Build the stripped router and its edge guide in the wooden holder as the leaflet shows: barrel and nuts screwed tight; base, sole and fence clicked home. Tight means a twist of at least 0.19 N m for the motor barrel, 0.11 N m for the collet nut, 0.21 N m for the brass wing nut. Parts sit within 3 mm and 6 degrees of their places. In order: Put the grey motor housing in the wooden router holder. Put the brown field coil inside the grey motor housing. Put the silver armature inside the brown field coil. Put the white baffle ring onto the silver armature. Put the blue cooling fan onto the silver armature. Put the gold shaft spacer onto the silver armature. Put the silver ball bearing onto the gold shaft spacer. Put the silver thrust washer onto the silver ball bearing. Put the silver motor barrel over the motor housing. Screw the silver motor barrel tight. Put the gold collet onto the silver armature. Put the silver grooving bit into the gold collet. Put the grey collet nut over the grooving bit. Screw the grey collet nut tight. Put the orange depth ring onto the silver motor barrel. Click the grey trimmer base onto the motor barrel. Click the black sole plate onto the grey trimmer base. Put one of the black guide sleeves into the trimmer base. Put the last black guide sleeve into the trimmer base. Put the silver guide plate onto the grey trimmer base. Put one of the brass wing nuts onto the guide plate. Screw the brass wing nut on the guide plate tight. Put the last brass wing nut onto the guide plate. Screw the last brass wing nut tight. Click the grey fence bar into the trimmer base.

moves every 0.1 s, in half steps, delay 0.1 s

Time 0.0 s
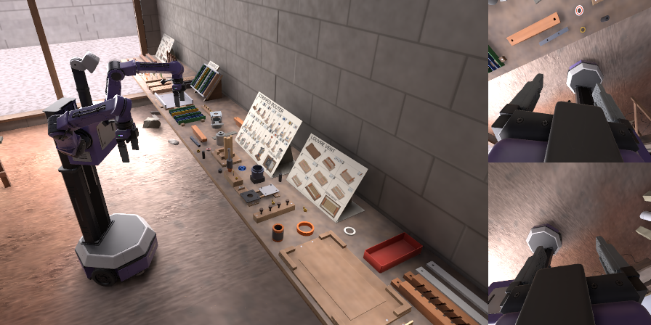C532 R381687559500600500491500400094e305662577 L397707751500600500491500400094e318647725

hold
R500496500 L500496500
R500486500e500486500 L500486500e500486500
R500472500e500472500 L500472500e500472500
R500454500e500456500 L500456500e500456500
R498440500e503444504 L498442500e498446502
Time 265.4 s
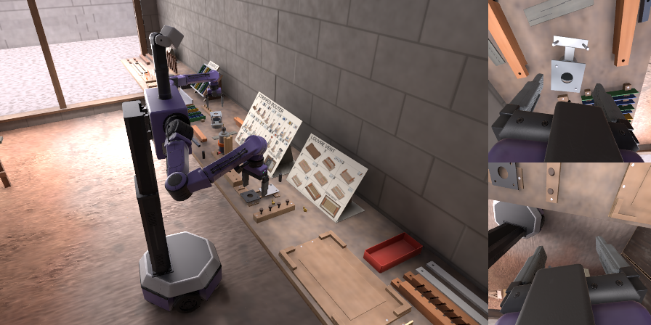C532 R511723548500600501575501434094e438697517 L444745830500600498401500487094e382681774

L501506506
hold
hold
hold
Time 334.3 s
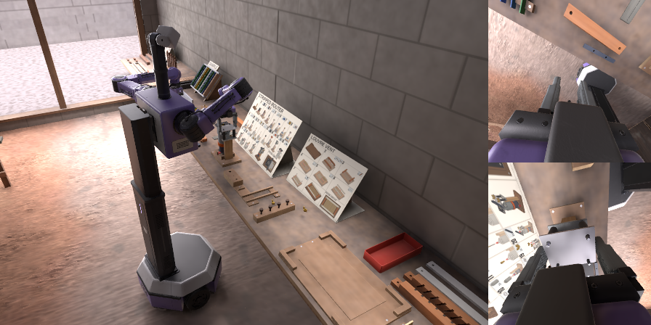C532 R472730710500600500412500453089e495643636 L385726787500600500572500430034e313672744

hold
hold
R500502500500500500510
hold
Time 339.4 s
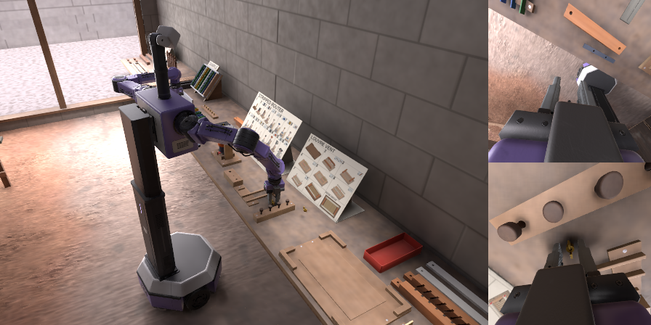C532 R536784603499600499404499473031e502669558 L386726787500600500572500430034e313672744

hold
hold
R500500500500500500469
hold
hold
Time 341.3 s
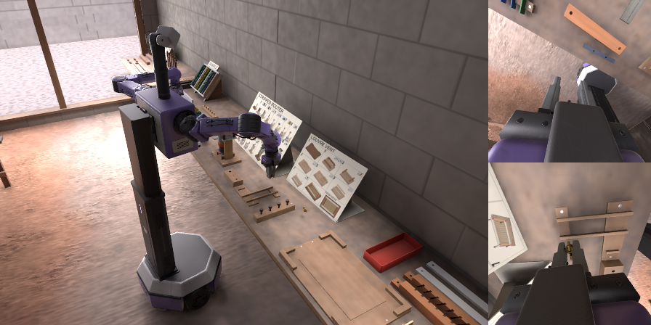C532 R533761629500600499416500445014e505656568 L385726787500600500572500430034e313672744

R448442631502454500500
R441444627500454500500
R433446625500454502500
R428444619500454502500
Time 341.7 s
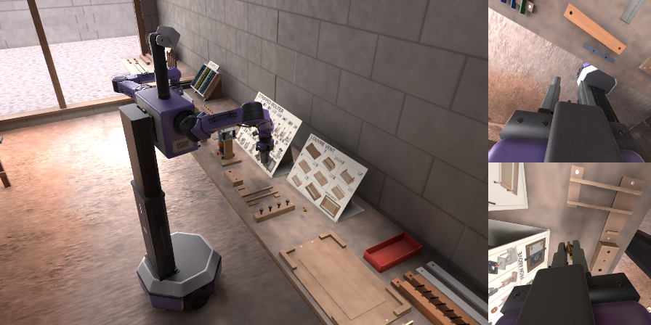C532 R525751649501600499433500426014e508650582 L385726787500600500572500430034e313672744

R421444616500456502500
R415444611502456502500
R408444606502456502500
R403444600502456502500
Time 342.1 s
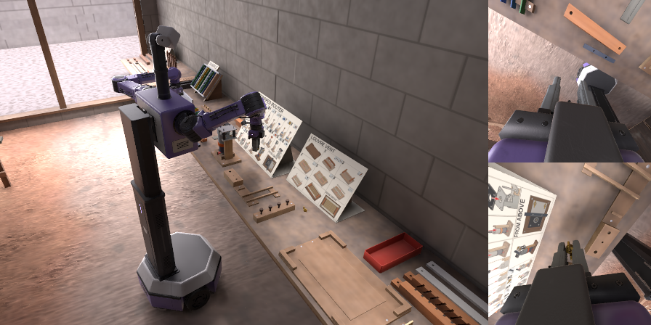C532 R512741670500600499456499410014e508645597 L385726787500600500572500430034e313672744

R396446595500456502500
R393446590500456500500
R387446585500456500500
R384446579500456500500
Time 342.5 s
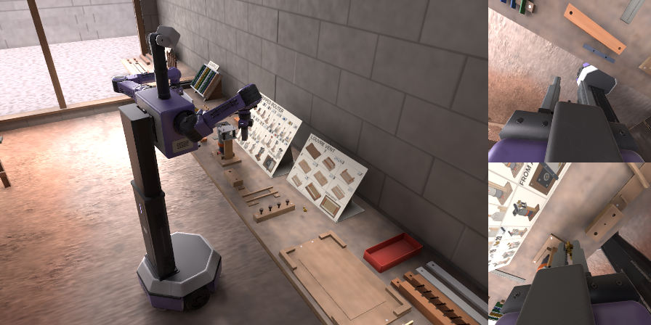C532 R496733685500600499479499402014e505641610 L385726787500600500572500430034e313672744

R379446572500456502500e460472574
R380448565500458502500
R385454559500460502500
R411476545500470502500
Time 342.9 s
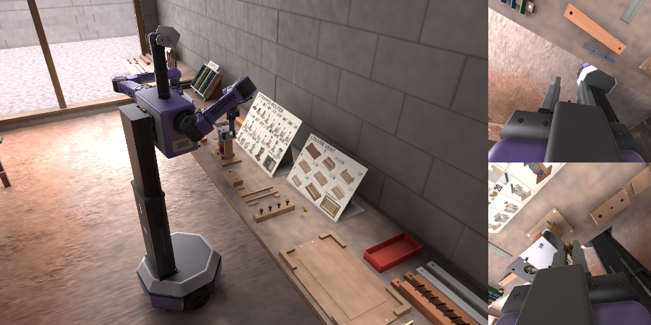C532 R477724697501600499502499400014e499637622 L385726787500600500572500430034e313672744

R437500529500478502500
R468510515
hold
hold
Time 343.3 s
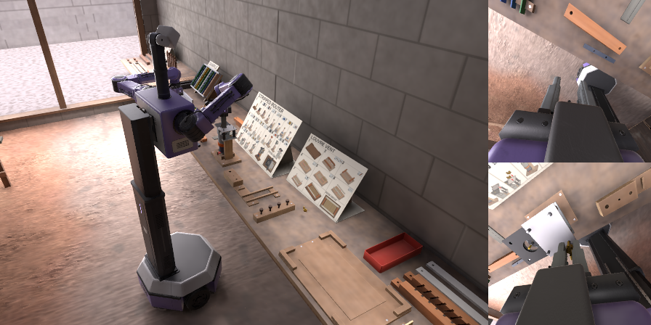C532 R467723702500600499514499401014e495636630 L385726787500600500572500430034e313672744

hold
hold
hold
R500502500
R502506500
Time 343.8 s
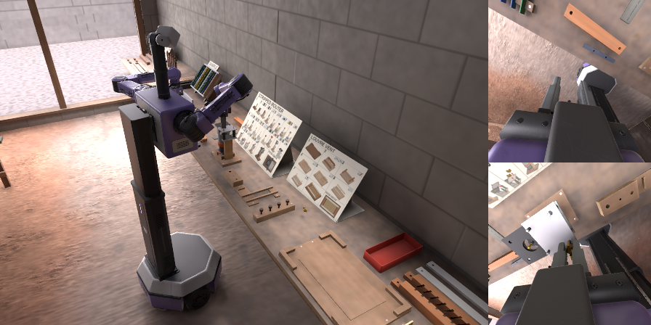C532 R467723702500600499514499401014e495636630 L385726787500600500572500430034e313672744

R502510500
R502512500
R500510500
R500510500
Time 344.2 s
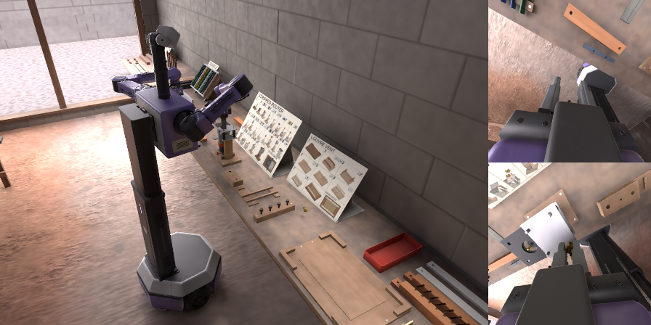C532 R467725702500600499514499401014e495637630 L385726787500600500572500430034e313672744

R500508500
R500510500
R500512500
R500512500
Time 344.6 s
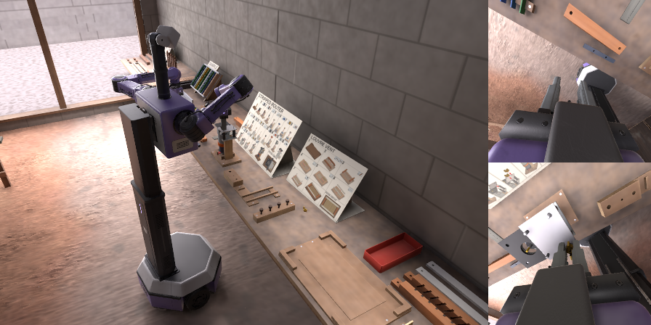C532 R467726702500600499514499401014e495638631 L385726787500600500572500430034e313672744

R500510500
R500508500
hold
R500504500
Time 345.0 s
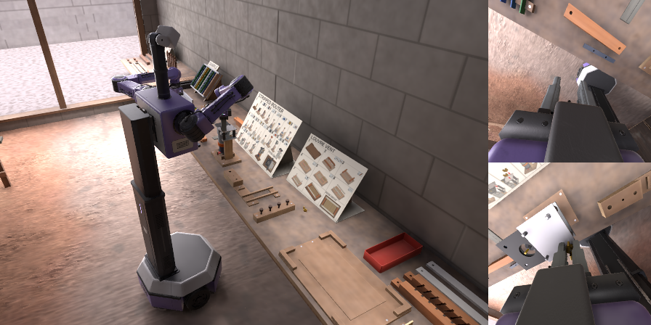C532 R467728702500600499514499401014e496638631 L385726787500600500572500430034e313672744

hold
hold
R500504500500534500500
R500504500500568498500
R500504500500606498500e490490503
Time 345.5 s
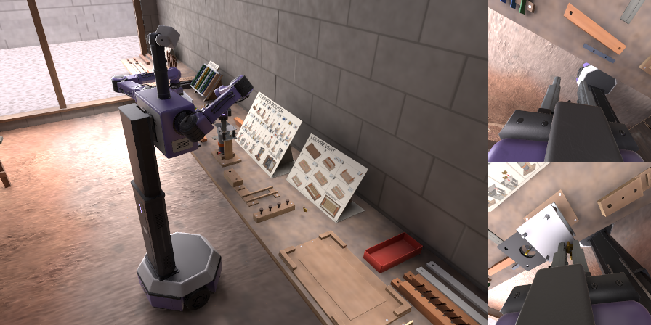C532 R467728702500600499511499401014e496638631 L385726787500600500572500430034e313672744

R500504500500626498500
R500504500500640498500
R500504502500644498500
R500504502500648498500e488486504
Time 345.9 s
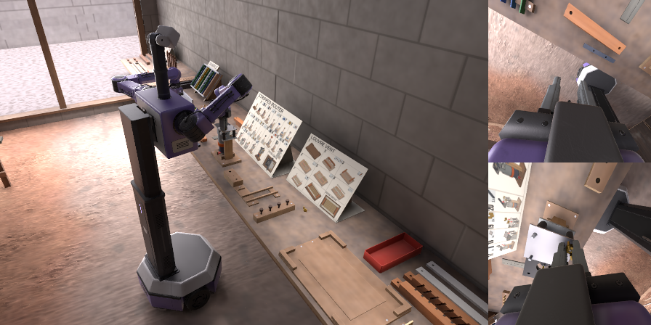C532 R467728702500600499444499417014e494637632 L385726787500600500572500430034e313672744

R500504502502648498500
R500504502502648498500
R500504502502648498500e484484504
R502504502500648498500
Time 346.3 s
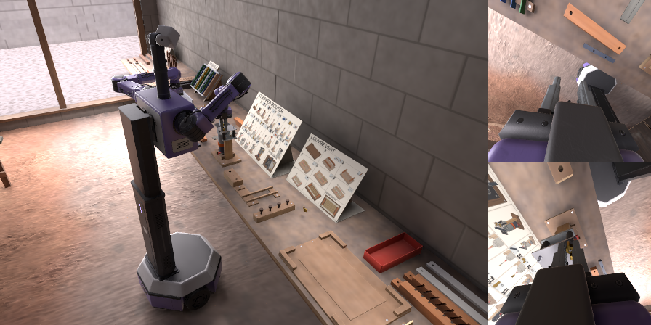C532 R467728702500600499402500483014e493635632 L385726787500600500572500430034e313672744

R502504502500648498500
R502504502500648498500e479482507
R502504502500648498500
R502504502500648498500
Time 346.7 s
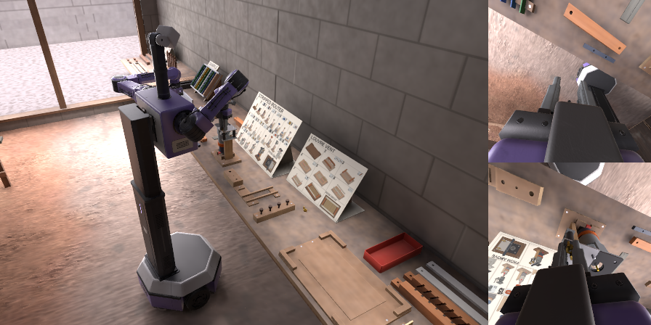C532 R467728702500600499419500558014e490633632 L385726787500600500572500430034e313672744

R502504502500648498500e471478508
R502504502500648498500
R502504502500648498500
R504504501500648498500
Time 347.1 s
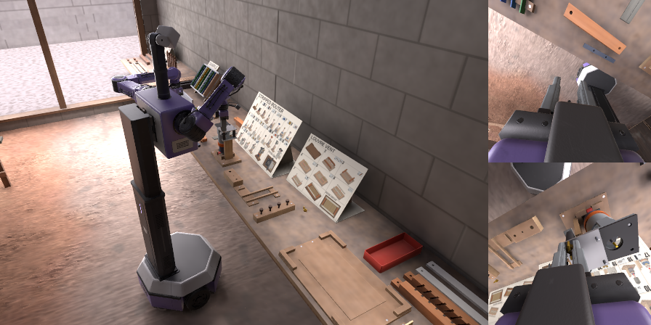C532 R467728702499600500485500599014e487629633 L385726787500600500572500430034e313672744

R504504501500648498500e463476511
R504504499500638498500
R502504500500622498500
R502504500500584498500
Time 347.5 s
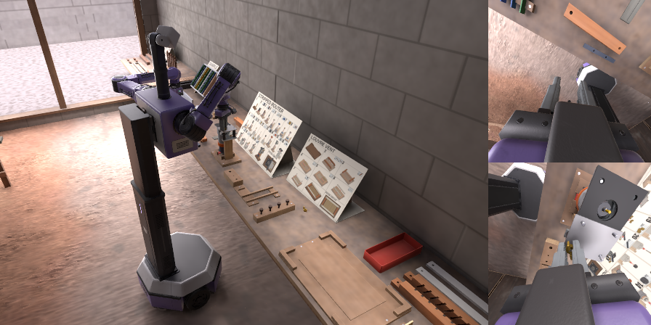C532 R467728702500600500551500586014e482626634 L385726787500600500572500430034e313672744

R502504500500548498500
hold
hold
hold
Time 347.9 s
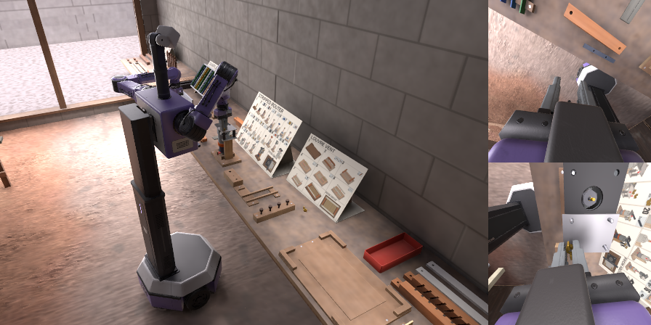C532 R467728702500600500579500562014e479624635 L385726787500600500572500430034e313672744

hold
R500500500500500500500
hold
hold
hold
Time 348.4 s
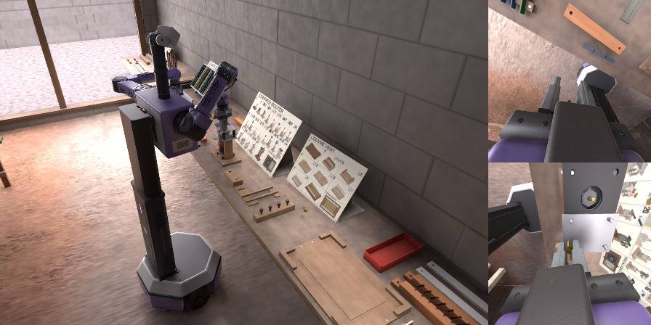C532 R467728702500600500579500561014e479624635 L385726787500600500572500430034e313672744

R502502500500500500529
R502504500500496500500
R502504500500468500500
R502502500500432500500
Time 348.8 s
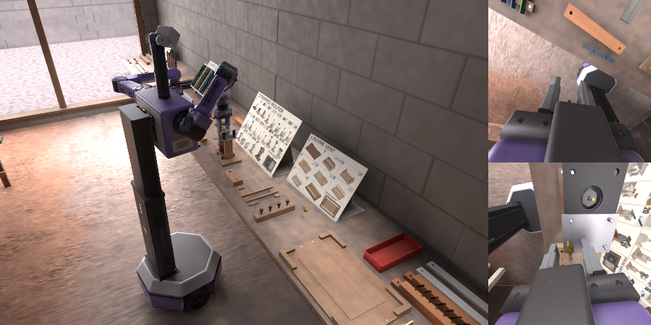C532 R467728702500600500578500562043e479624635 L385726787500600500572500430034e313672744

R502500498500396500500
R502500498498372500500
R500500500498358502500e531522494
R500500500500352502500
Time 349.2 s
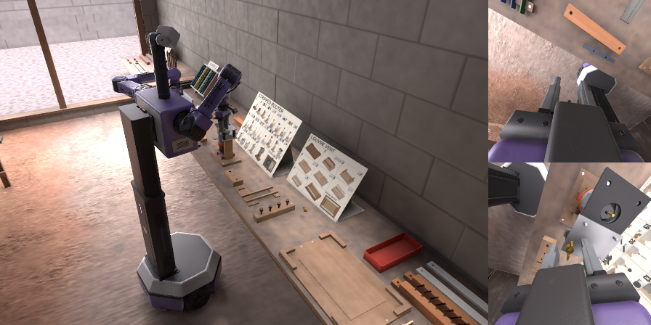C532 R467728702500600499534501594043e483627634 L385726787500600500572500430034e313672744

R500500500500350502500
R500500500500350500500
R500500500500350500500
R500500500500350500500e520518495
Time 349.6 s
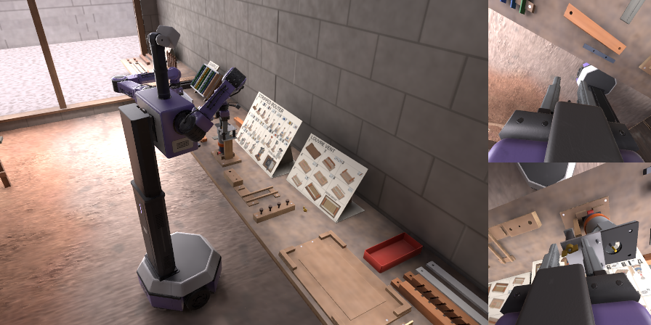C532 R467728702500600499455501589043e488630633 L385726787500600500572500430034e313672744

R500500500500350502500
R502500500500350502500
R500500500500350502500
R500500500500350500500e514514498
